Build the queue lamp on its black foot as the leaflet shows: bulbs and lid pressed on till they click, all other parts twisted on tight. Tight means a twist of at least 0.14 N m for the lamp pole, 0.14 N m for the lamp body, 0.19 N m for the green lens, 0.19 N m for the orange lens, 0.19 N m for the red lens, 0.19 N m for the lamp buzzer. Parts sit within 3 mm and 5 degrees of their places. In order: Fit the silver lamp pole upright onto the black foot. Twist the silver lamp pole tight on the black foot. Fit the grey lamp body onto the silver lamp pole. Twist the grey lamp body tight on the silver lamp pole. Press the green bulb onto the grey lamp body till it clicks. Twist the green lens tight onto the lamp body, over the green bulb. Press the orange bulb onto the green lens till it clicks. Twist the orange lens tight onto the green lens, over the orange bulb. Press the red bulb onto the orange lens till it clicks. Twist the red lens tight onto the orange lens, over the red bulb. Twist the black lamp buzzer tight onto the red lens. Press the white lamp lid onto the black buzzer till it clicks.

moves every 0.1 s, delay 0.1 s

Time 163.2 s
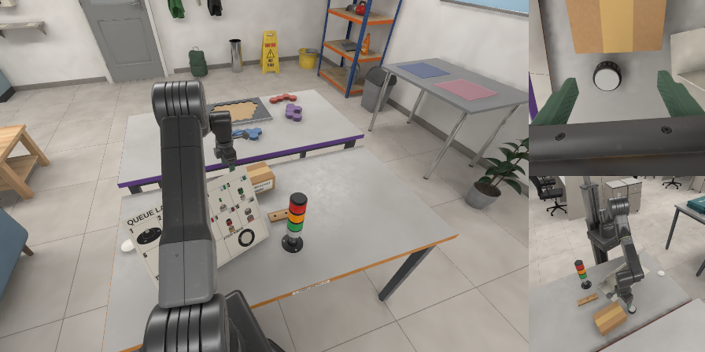C543 R459677446500600500547500412086e455562370 E469543

R472539497500501500500
R478534497501502500500
R486526497
R493519497500501500500
R497510498500501500500
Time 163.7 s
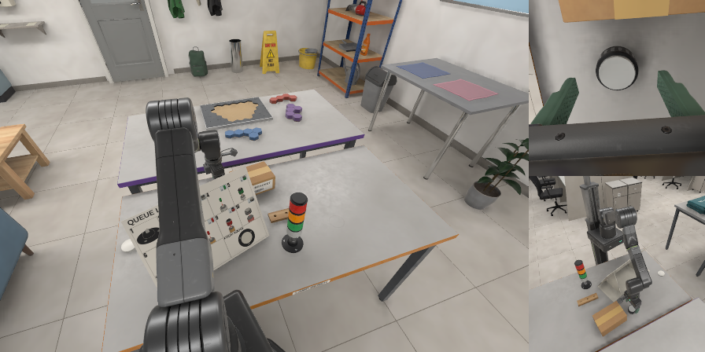C543 R448696445500600500544500410086e447575375 E469543

hold
hold
hold
hold
R499511499500500500496
R499523499
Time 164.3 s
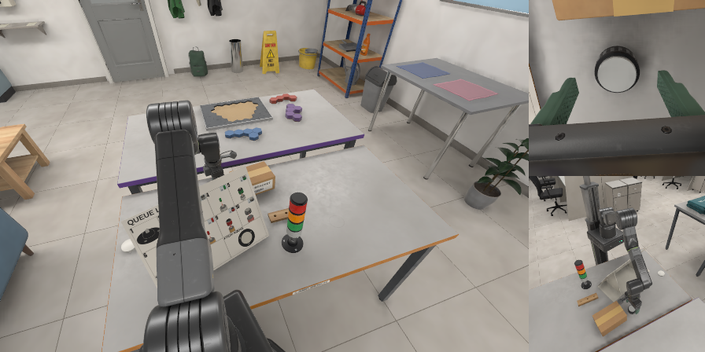C543 R447698445500600500544500410086e446577376 E469543

R499526498
R500519499500500500496
R500510499500500500496
R500503499501500500496
R500499498501500500496
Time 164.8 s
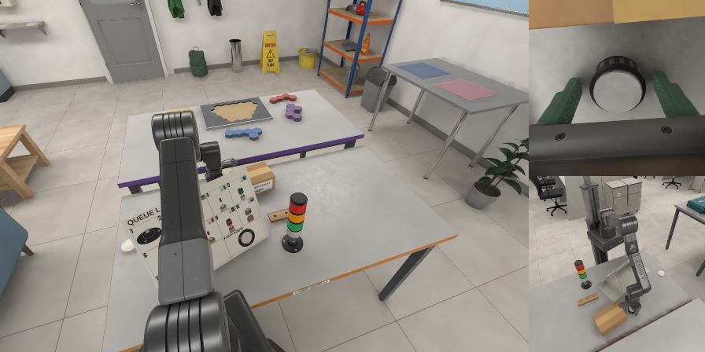C543 R447709444500600500544499410076e445584379 E469543

R500499498500500500496
R500499499500500500496
R500499499500500500496
R499499499500500500496
R499499499500500500496
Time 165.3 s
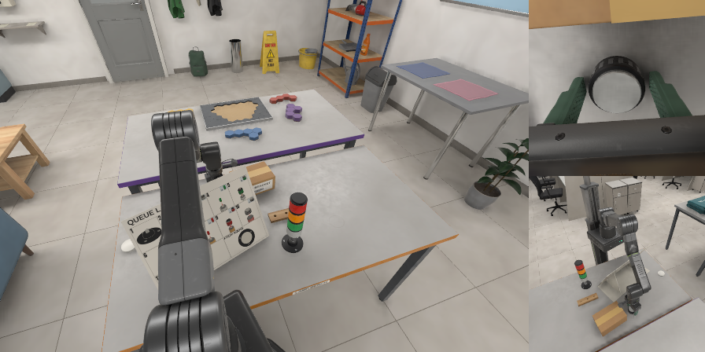C543 R447709444500600500544500410066e445584379 E469543

R500499499500500500496
R500499499500500500496
R500499499500500500496
R500499499500500500496
R500499499500500500496
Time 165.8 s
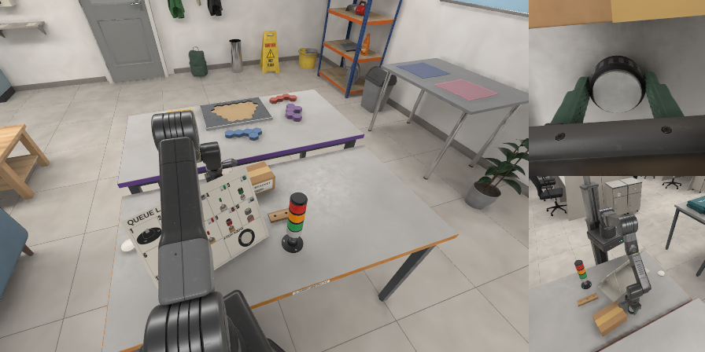C543 R447709444500600500544499410056e445584379 E469543

R500499499500500500496
R500499499501500500496
hold
R499499499500500500500
R499499499
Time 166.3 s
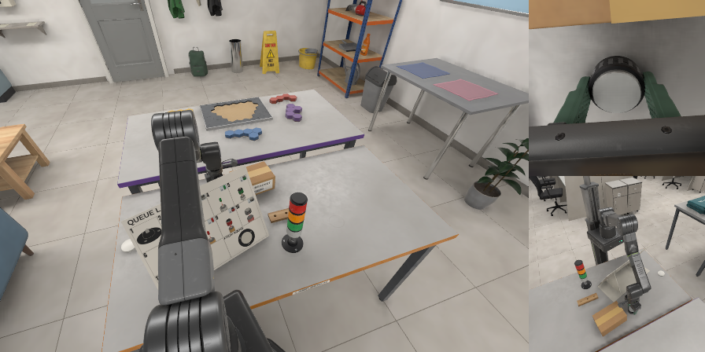C543 R447709444500600500544500410054e445584379 E469543

hold
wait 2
R500487499500494500500
R501473498500489500500
R501459497500487500500
R502451496500486500500
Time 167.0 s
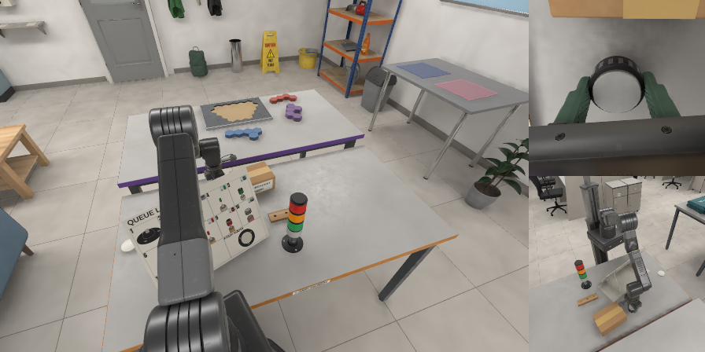C543 R447701444500600500553500415054e446580377 E469543

R504445495500486500500
R506445493500486500500
R508445491500487500500
R510446488500487500500
R512447486500486500500
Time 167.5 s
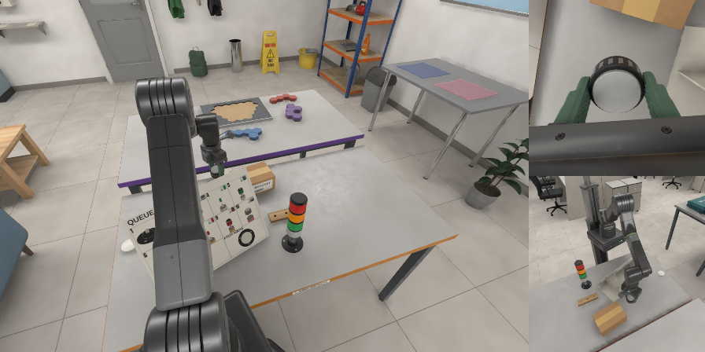C543 R450673441500600500573500432054e449560368 E469543

R515448484499486500500
R517450482499487499500
R520452480500487499500
R523454478500486500500
R527457476500486500500
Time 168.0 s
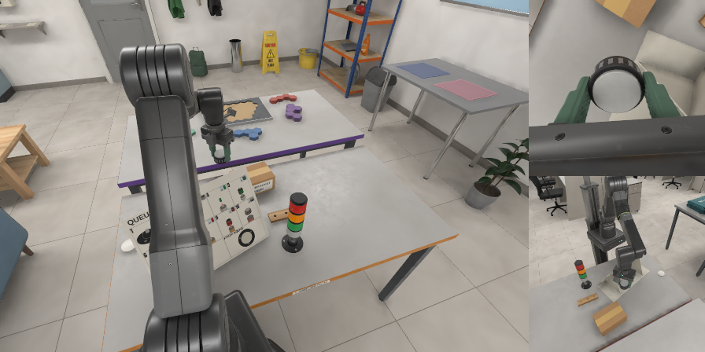C543 R459646432500600501588500453054e455541354 E469543

R530463473499487500500
R534468470499487500500
R538475468500487500500
R540481467500486499500
R542488466500486499500
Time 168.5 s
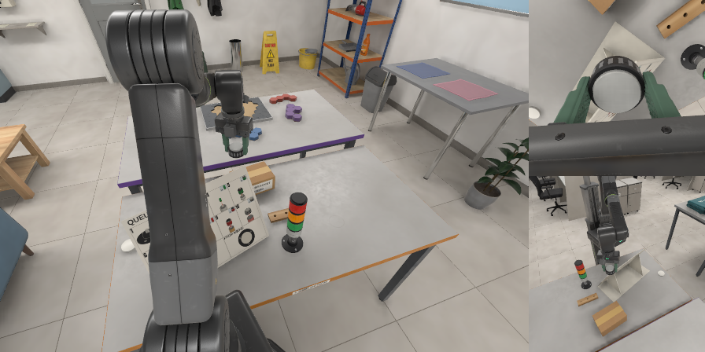C543 R477629417500600500597501476054e465527337 E469543

R543494466500487500500
R543499466500487500500
R543503466500486499500
R543505466500486499500
R543507465499487500500
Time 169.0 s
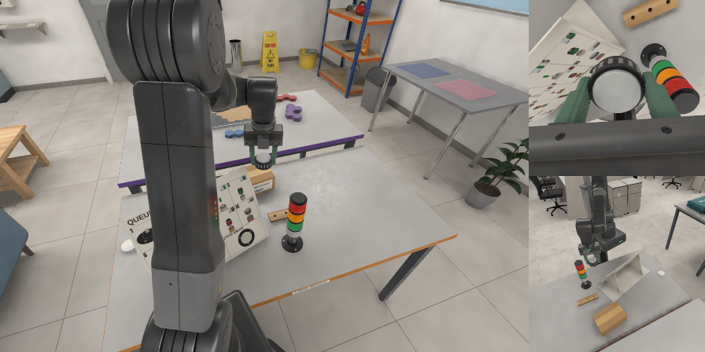C543 R501628399500600501600500502054e474521325 E469543

R542508465499487500500
R540509466500486499500
R535512470500486499500
R528515475500487499500
R518516484500487499500
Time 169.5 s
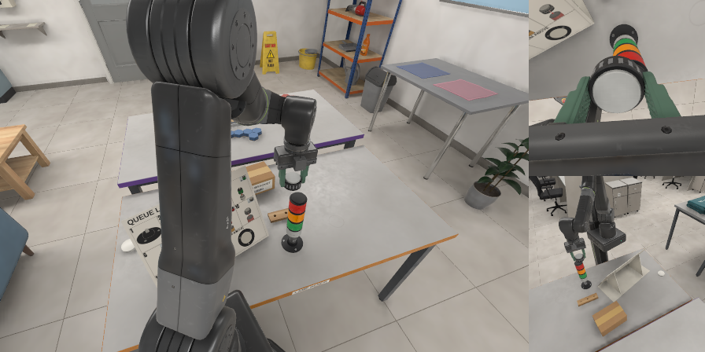C543 R522634382499600500596501527054e482519320 E469543

R509514491500487499500
R503509497500492500500
hold
hold
R499499499
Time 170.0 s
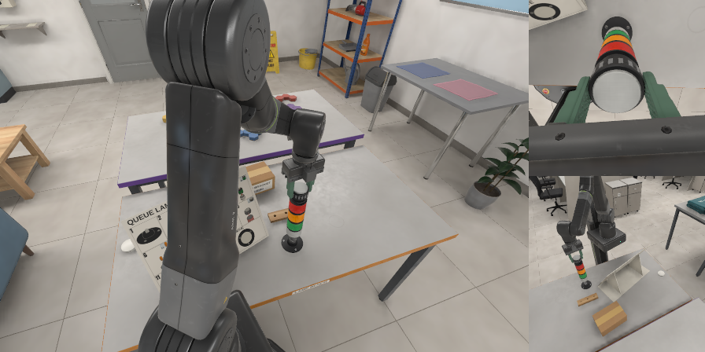C543 R526639379500600500591500541054e485520321 E469543

R499500499
R499505499
R499511499
R499510500
R499506500
R499504499
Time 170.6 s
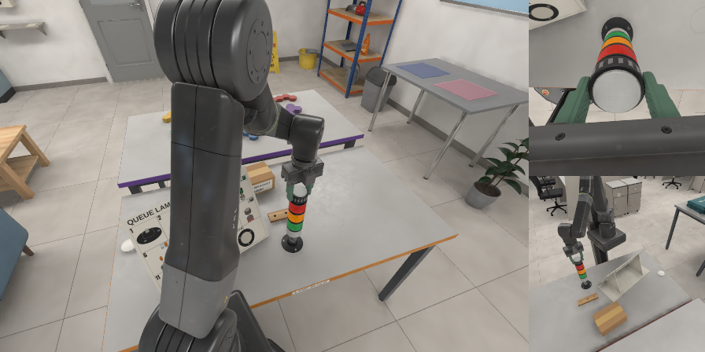C543 R526643379500600500591500541054e486521323 E469543

R499504499
R500502499
R499502499
hold
R499502499
R499502499500503500500
R499502499500518500500
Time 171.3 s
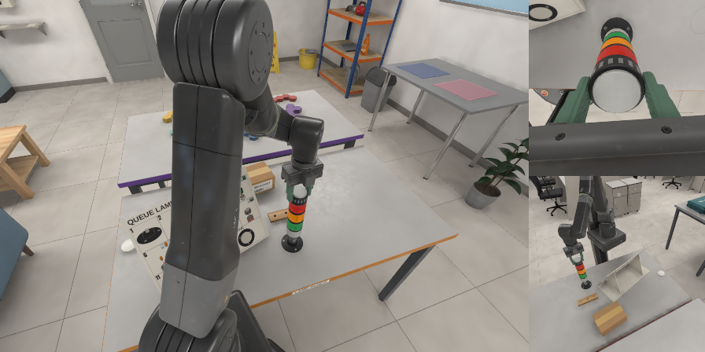C543 R526644379500600500592500540054e486521324 E469543

R499502499500535500500
R499502499500544500500
R499502499500546500500
R499502499500546500500
R499502499500546500500
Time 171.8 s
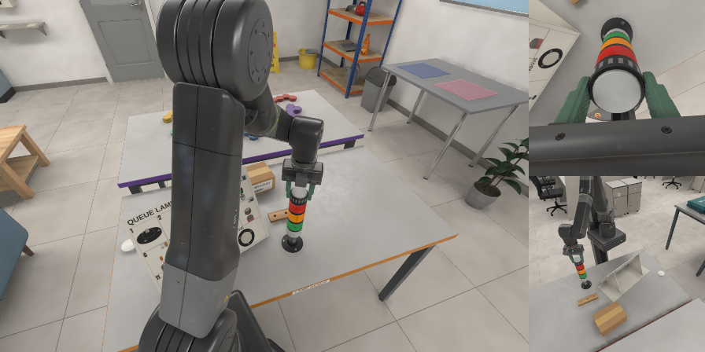C543 R526644379500600500597500474054e486521324 E469543

R499502499500546500500
R499502499500546500500
R499502499500546500500
R499502499500543500500
R499502499500528500500
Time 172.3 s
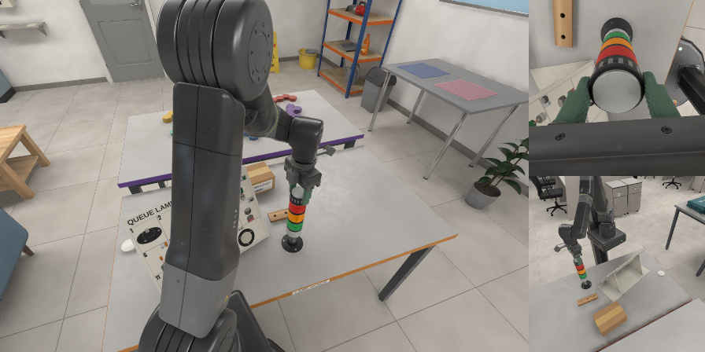C543 R526644379500600500545500411054e486522324 E469543

hold
hold
hold
R499501499500503500519
hold
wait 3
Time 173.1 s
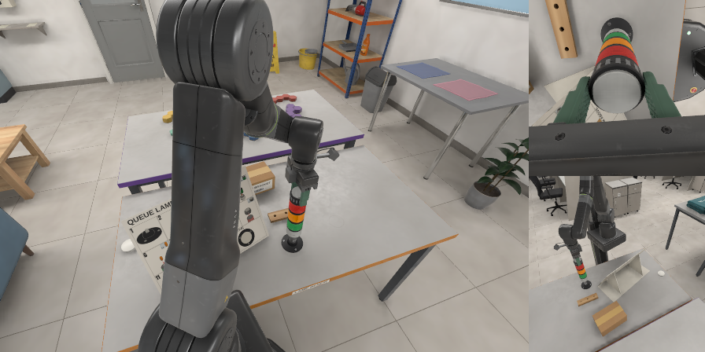C543 R526644379500600500531500405055e486522325 E469543

hold
hold
hold
R500488499
R498475500500500500512
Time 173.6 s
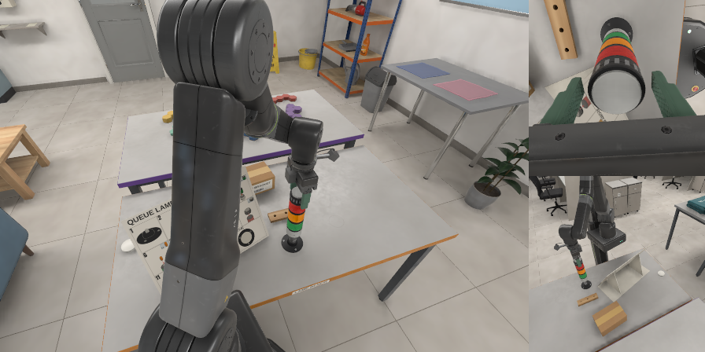C543 R525644379500600500529500404074e486522325 E469543

R492463501
R483458503
R472459506500501500500
R462464508
R456470510
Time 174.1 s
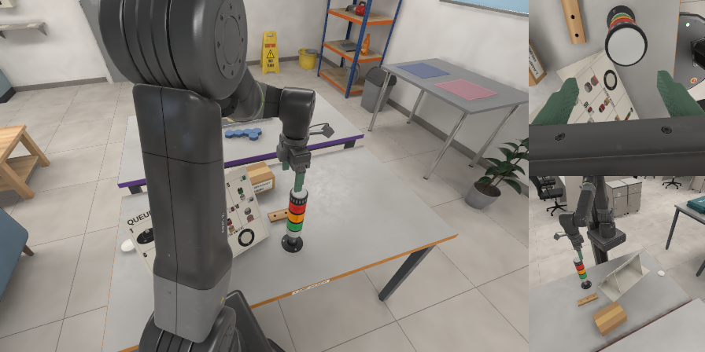C543 R517624381501600500529500404086e480516314 E469543

R453475511
R450481511
R448485510
R447490510500501501500
R447495510
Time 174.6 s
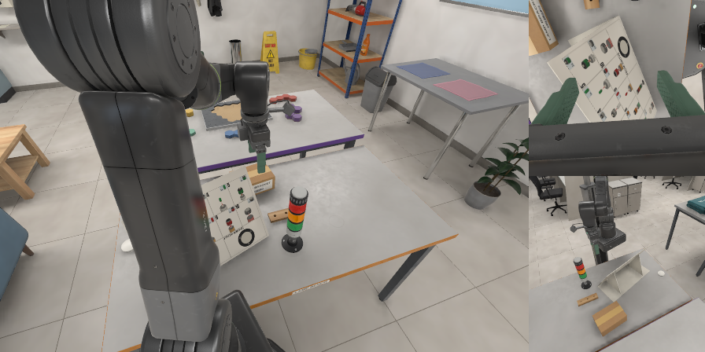C543 R491613387501600500528500404086e471514307 E469543

R447500510
R446503509
R446507508
R447510507
R448513506
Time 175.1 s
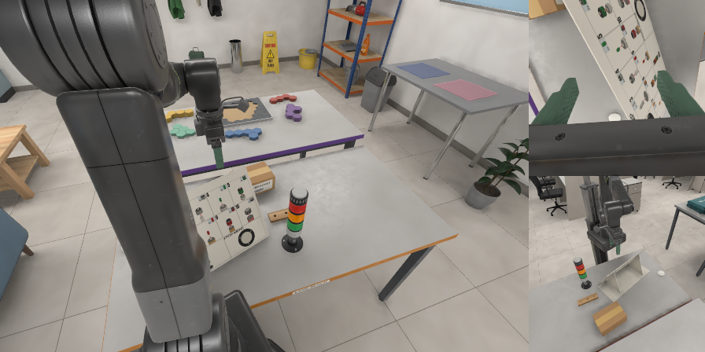C543 R462615393501600500528499404086e463514310 E469543

R448516505500501500500
R449518504
R450520503
R451523502501500501500
R452525500
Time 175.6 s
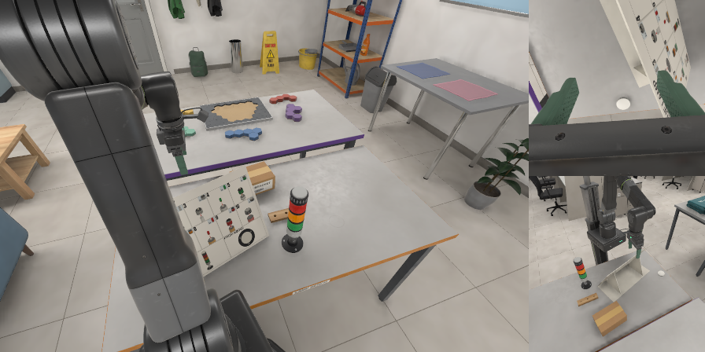C543 R434624396501600499527499404086e452518317 E469543

R454527498500501501500
R455529497
R457531496
R458533494
R460535492
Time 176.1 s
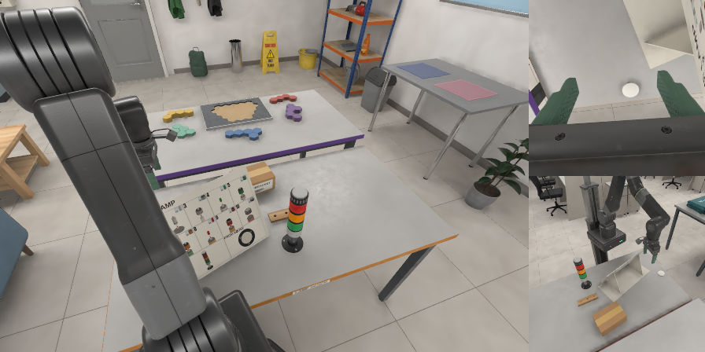C543 R410641395501600499526499403086e438525325 E469543

R462536491
R464537489
R466539487501501501500
R469541485
R471541484
